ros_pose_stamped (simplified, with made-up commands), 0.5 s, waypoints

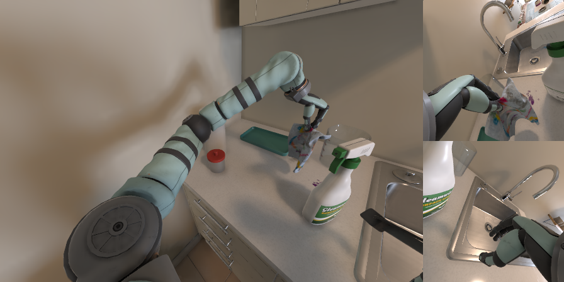R 407 -90 1030, 0 0 -100, 89 -46 0, 37, tips 13 14 104, 18 64 105, 4 64 105. L 609 168 1127, -3 -6 -100, -74 67 -2, 0, tips 12 -32 106, 18 -43 106, 3 -43 106. Base. Head 48 28. Camera 139 70 1371, 51 66 -56, 74 -67 -11
right_pose: {position: {x: 0.4073, y: -0.0895, z: 1.0305}, orientation: {x: 0.855, y: 0.519, z: -0.002, w: 0.000}}
right_gripper: {position: 0.0368}
right_thumb: {thumb_x: 0.0131, thumb_y: 0.0144, thumb_z: 0.1042}
right_index: {index_x: 0.0179, index_y: 0.0639, index_z: 0.1049}
right_middle: {middle_x: 0.0038, middle_y: 0.0637, middle_z: 0.1054}
left_pose: {position: {x: 0.6087, y: 0.1678, z: 1.1273}, orientation: {x: 0.407, y: -0.913, z: 0.023, w: 0.025}}
left_gripper: {position: 0.0000}
left_thumb: {thumb_x: 0.0117, thumb_y: -0.0323, thumb_z: 0.1058}
left_index: {index_x: 0.0184, index_y: -0.0432, index_z: 0.1059}
left_middle: {middle_x: 0.0028, middle_y: -0.0425, middle_z: 0.1057}
base: {forward: 0.0000, left: 0.0000, turn_left: 0.000}
head: {pan: 0.841, tilt: 0.490}

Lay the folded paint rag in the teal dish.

right_pose: {position: {x: 0.3995, y: -0.0900, z: 1.0336}, orientation: {x: 0.854, y: 0.520, z: 0.001, w: 0.002}}
right_gripper: {position: 0.0367}
right_thumb: {thumb_x: 0.0131, thumb_y: 0.0145, thumb_z: 0.1042}
right_index: {index_x: 0.0179, index_y: 0.0638, index_z: 0.1049}
right_middle: {middle_x: 0.0038, middle_y: 0.0636, middle_z: 0.1058}
left_pose: {position: {x: 0.6003, y: 0.1674, z: 1.1322}, orientation: {x: 0.407, y: -0.913, z: 0.024, w: 0.022}}
left_gripper: {position: 0.0002}
left_thumb: {thumb_x: 0.0175, thumb_y: -0.0702, thumb_z: 0.0849}
left_index: {index_x: 0.0147, index_y: -0.0193, index_z: 0.0930}
left_middle: {middle_x: 0.0045, middle_y: -0.0315, middle_z: 0.0992}
base: {forward: 0.0250, left: 0.0013, turn_left: -0.058}
head: {pan: 0.840, tilt: 0.489}
